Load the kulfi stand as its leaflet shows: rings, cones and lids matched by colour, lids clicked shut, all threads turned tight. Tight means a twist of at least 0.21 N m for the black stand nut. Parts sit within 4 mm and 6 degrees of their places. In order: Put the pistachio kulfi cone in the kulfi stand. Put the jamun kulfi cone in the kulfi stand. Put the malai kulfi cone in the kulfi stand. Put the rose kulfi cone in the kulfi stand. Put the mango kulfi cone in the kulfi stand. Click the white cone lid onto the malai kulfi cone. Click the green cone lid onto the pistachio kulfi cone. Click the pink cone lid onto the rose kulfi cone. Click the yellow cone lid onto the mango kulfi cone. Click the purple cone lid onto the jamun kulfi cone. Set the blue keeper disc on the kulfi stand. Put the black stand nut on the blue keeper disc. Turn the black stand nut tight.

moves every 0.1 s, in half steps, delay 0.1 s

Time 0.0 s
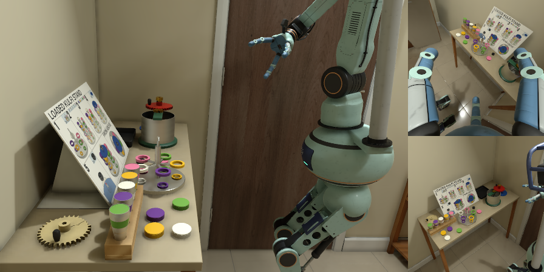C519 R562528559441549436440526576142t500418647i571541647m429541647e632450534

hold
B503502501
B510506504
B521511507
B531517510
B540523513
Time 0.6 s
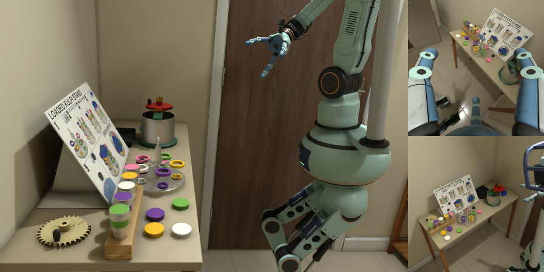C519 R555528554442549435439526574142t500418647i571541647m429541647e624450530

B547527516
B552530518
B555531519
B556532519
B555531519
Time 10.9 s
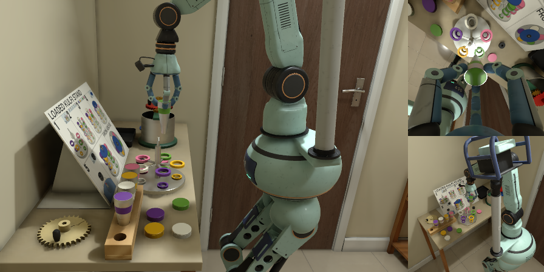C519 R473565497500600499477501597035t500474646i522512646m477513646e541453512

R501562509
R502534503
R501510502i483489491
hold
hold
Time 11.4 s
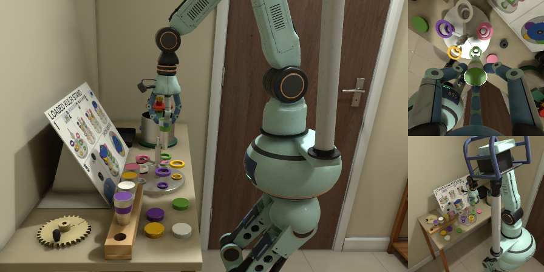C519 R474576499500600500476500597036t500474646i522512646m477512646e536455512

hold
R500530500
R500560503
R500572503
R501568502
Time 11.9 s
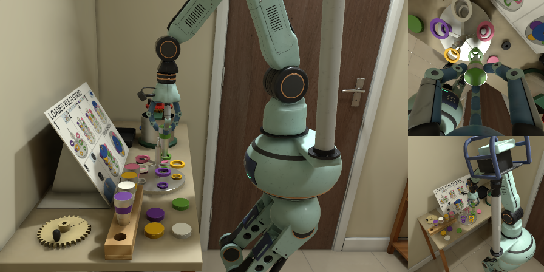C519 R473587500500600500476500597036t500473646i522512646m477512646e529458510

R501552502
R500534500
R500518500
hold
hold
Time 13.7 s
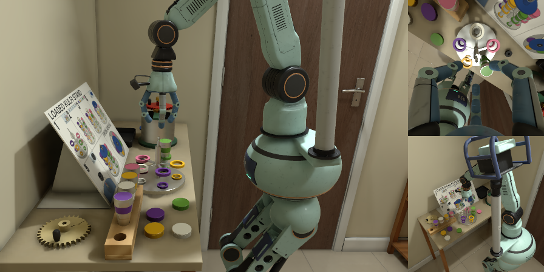C519 R470572479500600500479499598056t500464647i532518646m469518646e533457505

R485526396
R485528396498504501500
R485528396498506501500
R485528396
R485528396497504500500
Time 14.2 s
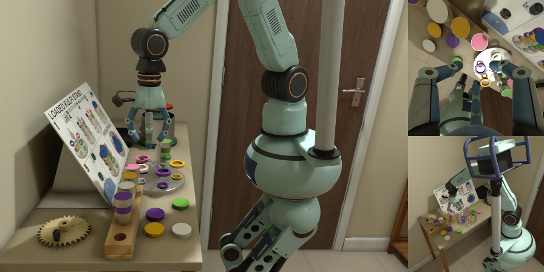C519 R466578451500600501484499599056t500464647i532518646m469518646e522466490

R484528398497506500500
R483528397498506501500
R485528396498504501500
R485528400498504501500
R487522416498504501500
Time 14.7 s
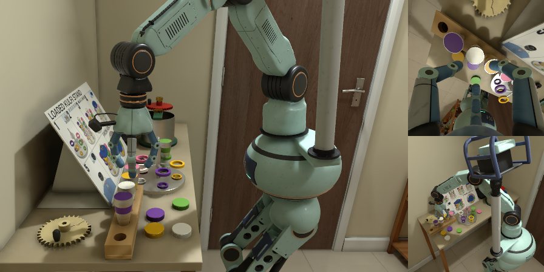C519 R461586423500600501488499599056t500464647i532518646m469518646e514481473

R489516439
R495510469
R499504491
hold
hold
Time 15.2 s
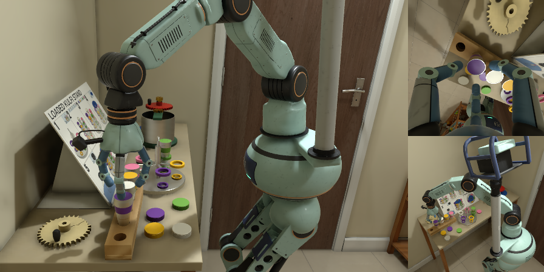C519 R459588412500600500490500599056t500464647i532518646m469518646e513487468

hold
R498524501
R498546501
R498544501
R499528498
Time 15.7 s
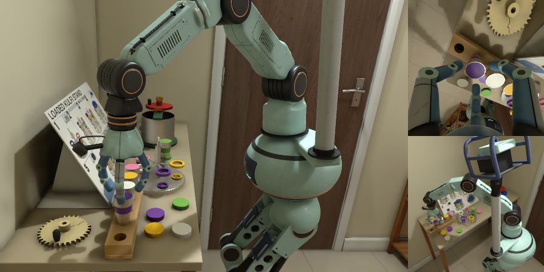C519 R459595412500600500490500599056t500464647i532518646m469518646e511490466

R500512500
R500504500
hold
hold
Rt500510500i491495500m509495500
Rt500507498i492496498m509495498
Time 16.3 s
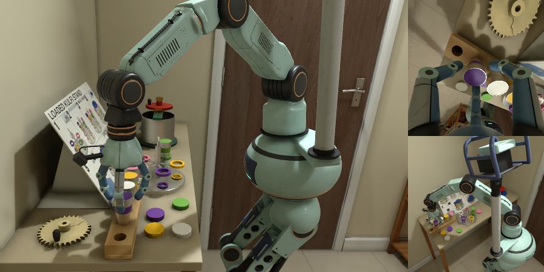C519 R459597412500600500490500599056t500464647i531518646m469518646e510490466

Rt500503500i498499500m503498500
Rt500504500i497498500m503498500
Rt500503501i498499501m502499501
hold
hold
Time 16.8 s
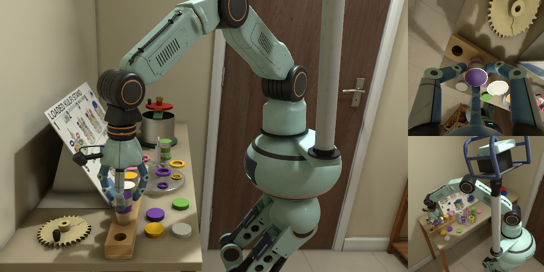C519 R459597412500600500490500599040t500473647i525514646m476514647e510490466

Rt500513495i485491494m515491493
Rt500522490i474485486m526485485
hold
Rt500517492i479488489m521488489
Rt500515493i482488490m519489490
Rt500514494i483489491m518489491
Rm517490491
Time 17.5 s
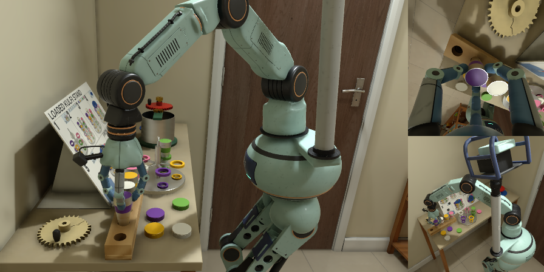C519 R459597412500600500490500599035t500475646i523513646m478513646e510490466

hold
R500486500t500515494i482489491m518489491
R500462500
R501436502
R502414503
R504402509
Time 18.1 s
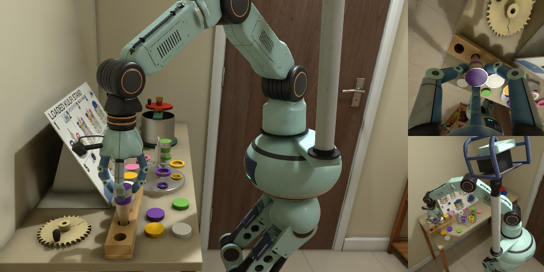C519 R459587412500600500490500599035t500475646i523513646m478513646e513485469

R507402520
R511412539
R517430562
R522454580
R526482592
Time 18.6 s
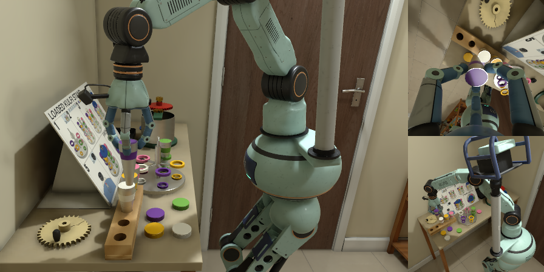C519 R461566420499600500490500599035t500475646i523513646m478513646e520473478

R525506595
R525522595t500514494i483488491m517490492
R527532594
R527534594
R526534592
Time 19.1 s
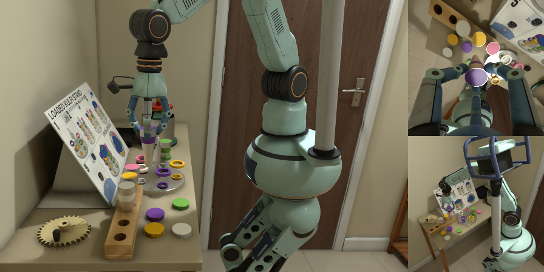C519 R470569448500600500490500599035t500474646i523513646m478513646e529460495

R526534592
R523530581t500515493i482488490m518489491
R520522562
R512516541
Rt500517494i481488490
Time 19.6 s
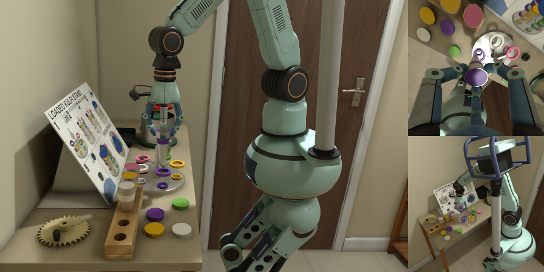C519 R476576468500600500489500599035t500474646i523513646m478512646e533457502

Rt500518493i480487489m520488490
Ri479487488m521487489
R500500500500502500500i480487489m520488490
Rt500516493i481487490m519488490
Ri482488490m518489491
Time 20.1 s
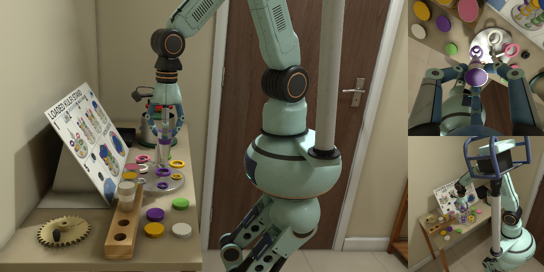C519 R476577470500600500490500599035t500474646i523513645m478512646e533457503

hold
hold
R498528501t500515494i483488491m517489492
R496560501
R496572501
R498568501
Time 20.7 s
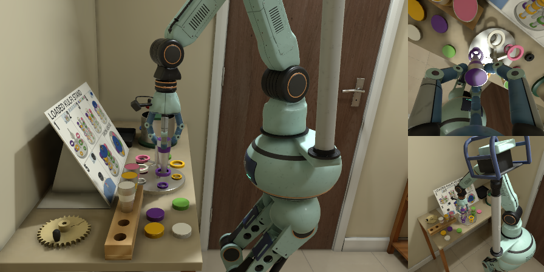C519 R476587470500600500490500600035t500474646i523513645m478512646e527461499

R501552502
R500532500
R500516500
hold
hold
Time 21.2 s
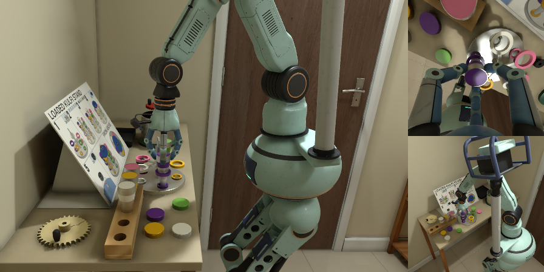C519 R476595470500600500490500600035t500474646i523513645m478512646e522464497

Rt500511496i487491494m513492495
R500498500t500504499i496497499m504497499
Rt500499500i501500500m499500500
R500494500t500497500i503501500m498501500
R498476497t500495500i504502500m496502500
R495458489t500492500i507505500m492505500
R485460459i506504500
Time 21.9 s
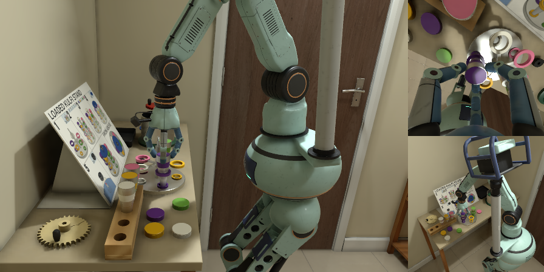C519 R475592470500600500490500600044t500469646i526514646m475514646e525462498

R474472428t500496500m495503500
R466488411
R466500407
R467504405
R466506407
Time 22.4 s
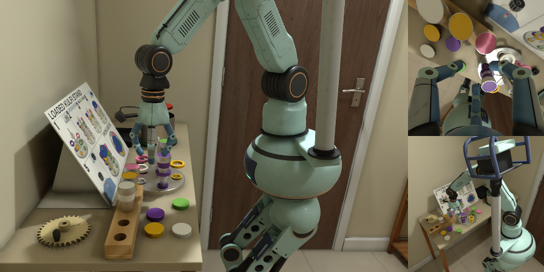C519 R468587452500600500490500600056t500464647i531518646m469518646e521467490

R467506408
R468506413
R474504428
R482504447
R490502473
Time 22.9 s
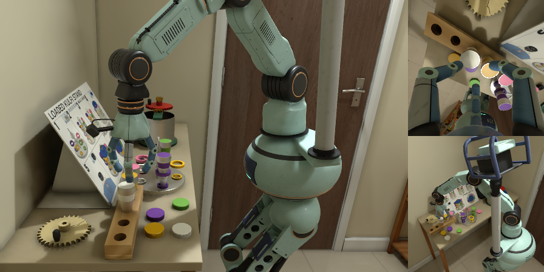C519 R459588428500600501490499600056t500464647i531518646m469518646e514479477

hold
hold
hold
hold
R498524501
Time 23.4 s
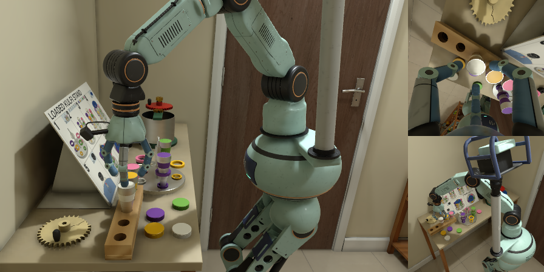C519 R458588425500600500490500600056t500464647i531518646m469518646e513481475

R498544501
R498542501
R498528501
R500514500
hold
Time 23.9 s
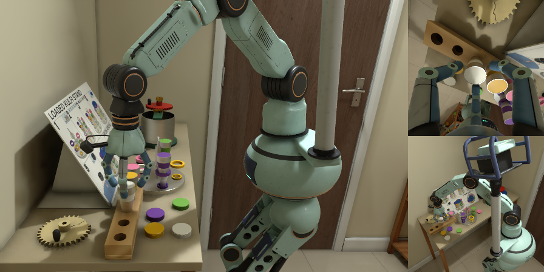C519 R458597425500600500490500600056t500464647i531518646m469518646e510484473

hold
Rt500506500i496498500m505498500
Rt500503500i498499500m503499500
Rt500512496i485492495m515492495
Rt500505500i497498500m504498500
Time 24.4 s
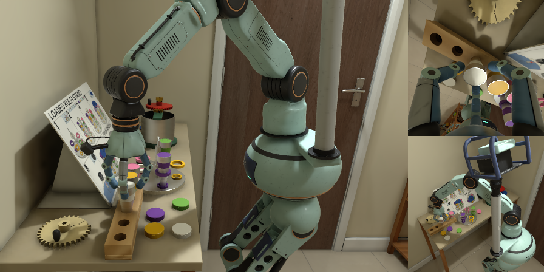C519 R458597425500600500490500600046t500469646i527516645m474515646e510484473

Ri498499501m503498501
Rt500503500i496497500m504497500
Rt500515493i481489491m519489490
Rt500525487i469482481m531482480
hold
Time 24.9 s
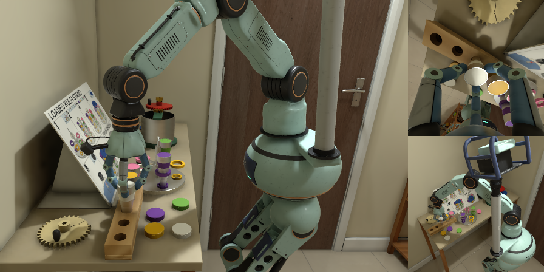C519 R458597425500600500490500600035t500474645i522514645m479512645e510484473

R500500500i471482481
Rt500524488i471482481m529483481
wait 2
R500476500
R500448500
R500420503500498500500
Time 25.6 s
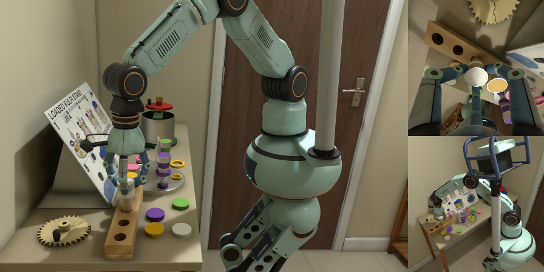C519 R458592425500600500490500600034t500475645i522514645m479512645e512482474

R499404506
R502402516502494499500
R501408529502488499500
R499424554500480500500
R498448577500472500500i471481481
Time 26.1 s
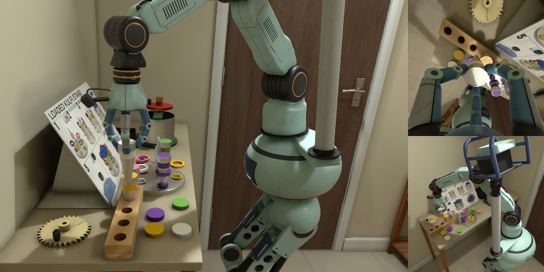C519 R458569430500600500483500599034t500475645i522514645m479512645e518473481

R499478592500468500500
R498506597502466499500
R499526596502466499500
R498536594500466500500
R499538592501466502500
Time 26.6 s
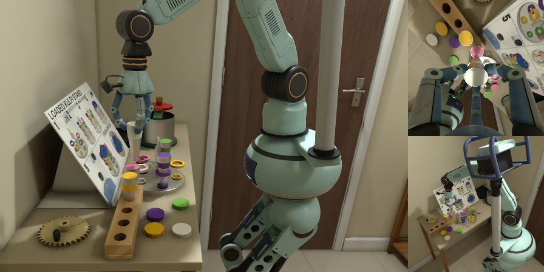C519 R458568455500600499454501589034t500475645i522513645m480512645e523464494

R500540590503468500500
R499534574502474499500m528482481
R499524554500480500500
R501512529
hold
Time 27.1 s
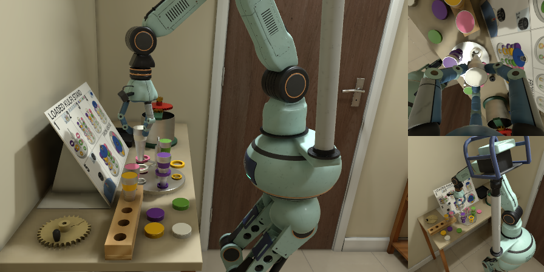C519 R458577475500600499434501575034t500474645i522513645m479512645e523463502

R500500500503500500500
hold
hold
R500528500i471480481
R497558500
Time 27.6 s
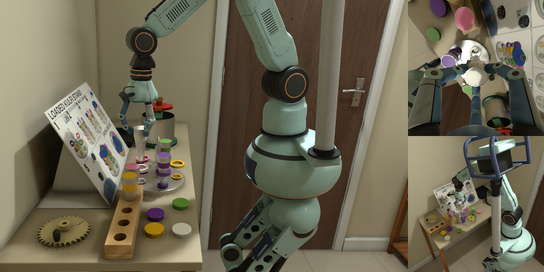C519 R458579475500600500434500575034t500474645i522513645m479512645e521464501

R497570500
R498566501
R501552502
R502534499
R500516500i471480480m527482482
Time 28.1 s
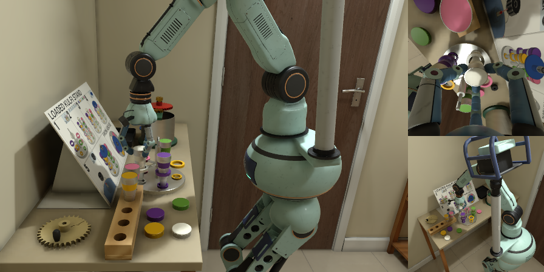C519 R458595475500600500434500575034t500474645i522513645m479512645e513470498

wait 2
R500500500
Rt500519491i477484486m522486487
Rt500507498i492494497m508495497
R498498501t500499500i501500500m499500500
R500496500t500497500i502502500m497502500
R500494500t500496500i504503500m496502500
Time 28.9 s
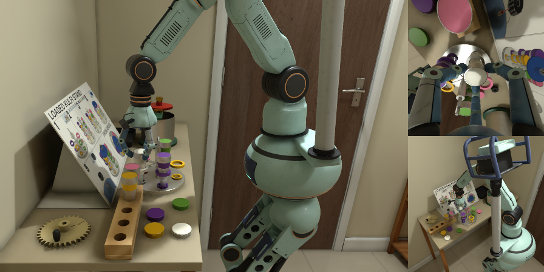C519 R458595475500600500434500575038t500472646i524513645m478512645e513470498

R500478497500498500500t500493501i506504501m492505501
R500462493500496500500
R499460474500486500500
R498472452500476500500
R496488439500470500500
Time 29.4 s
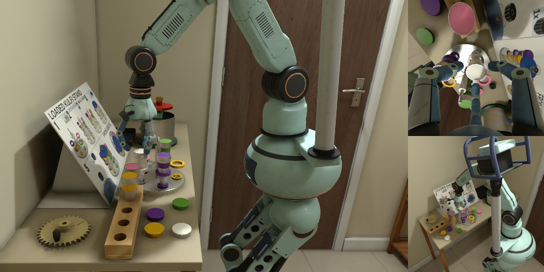C519 R458588471500600500428500569054t500465646i530517646m470517646e517468497

R496500436499468498500i501501500
R498506438499468498500
R498506442500470500500
R498506452498476501500
R498504467498484501500
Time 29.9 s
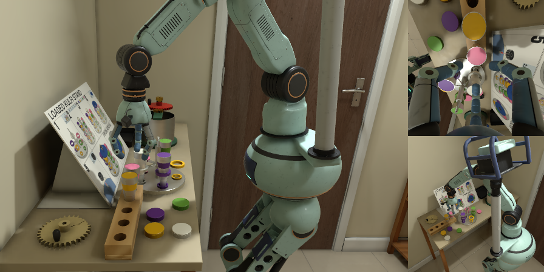C519 R457588455500600501411500546055t500465646i531518646m470517646e514472490

R500502483500492500500
hold
hold
R498500501
hold
hold
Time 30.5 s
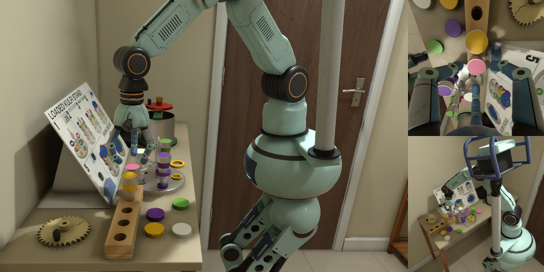C519 R456588451500600500409500541055t500465646i531518646m470517646e514473488

hold
R499524498
R496546498
R497544500
R498528501
R501514502
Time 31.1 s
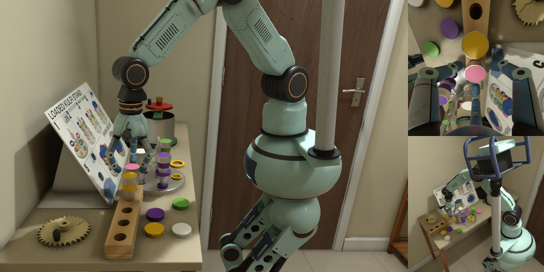C519 R456595451500600500409500541055t500465646i531518646m470518646e511476487

R500504500
hold
hold
Rt500510500i491495500m508495500
Rt500507498i492495498m508495498
Rt500503500i497498500m503499500
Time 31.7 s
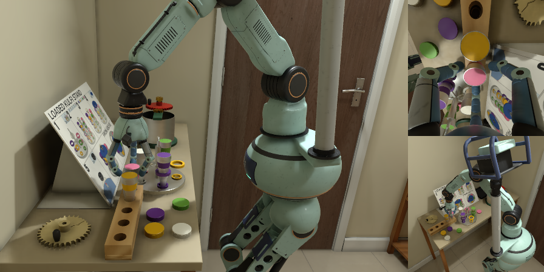C519 R456597451500600500409500541047t500469647i527516646m473516646e510477486

Rt500503501i497498501m503498501
Rt500502501
Rt500502500i498499500m501499500
Rt500512496i486492494m515492494
Rt500514495i484490492m517490492
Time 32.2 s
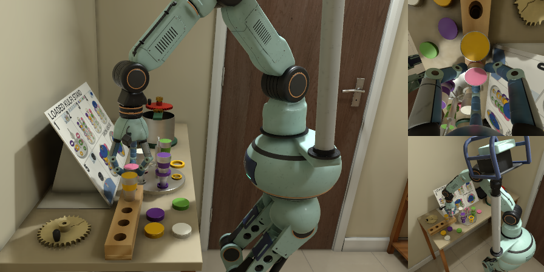C519 R456597451500600500409500541038t500473647i523513647m476514647e510477486

Rt500510496i488493495m512493495
hold
hold
R500472500t500508497i490495496m510494496
R500442500
R500416507500498500500
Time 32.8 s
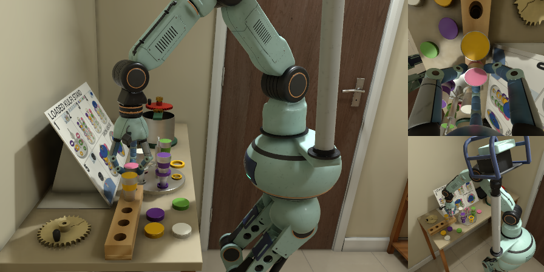C519 R456595451500600500409500541035t500475646i522513646m478513646e511476487

R500402514500496500500
R500404534500490500500t500509496i489493495m512492494
R501414556500486500500t500510496i488493495m513492494
R500426576500482500500
R499444589502480499500t500511496i487493494m513492494
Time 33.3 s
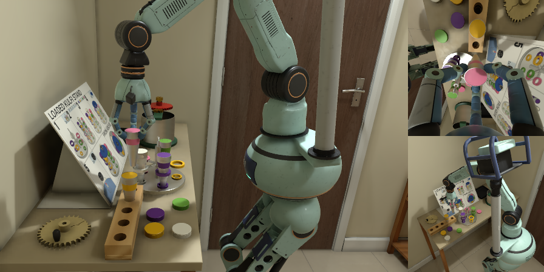C519 R456569461499600500406499534035t500474646i522512646m478513646e524463498

R499472599502476499500i486492494m514491494
R498500604502476499500
R499530599502478499500
R500550586500480500500
R500556559500486500500
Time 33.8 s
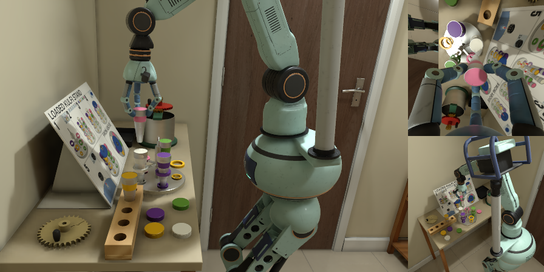C519 R456568487500600499401500513034t500474646i521512646m478512646e527460508

R500552532503492500500
R500532510i488493495m514492494
R500510503
hold
hold
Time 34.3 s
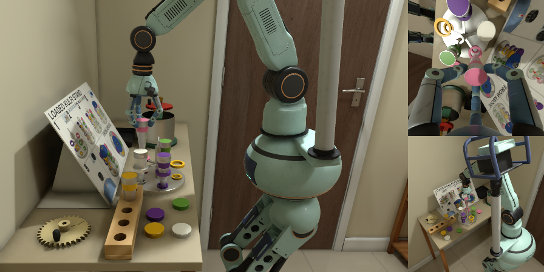C519 R456577493500600500400500507034t500475646i521512646m478513646e523461508

hold
R502530499
R503560498
R503572498
R503568500
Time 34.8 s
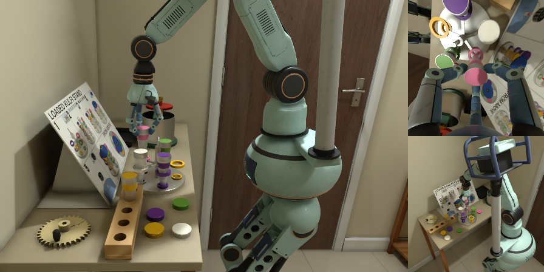C519 R457587493500600500400500508034t500475646i521512646m478513646e518465507

R503552500t500510496m513492494
R500534500
R500516500
hold
hold
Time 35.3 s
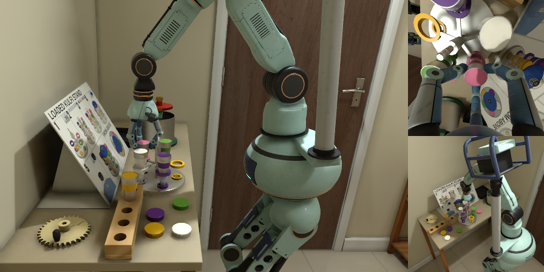C519 R457595493500600500400500507035t500474646i521512646m478513646e513468506

hold
Rt500505498i494496497m507495497
R500498500t500500499i499500500m501500500
R500496500t500498500i502501500m498501500
R500492500t500496500i503502500m496502500
R500470500t500492500i508505500m492504500
R500446497t500491500i508505500m493504500
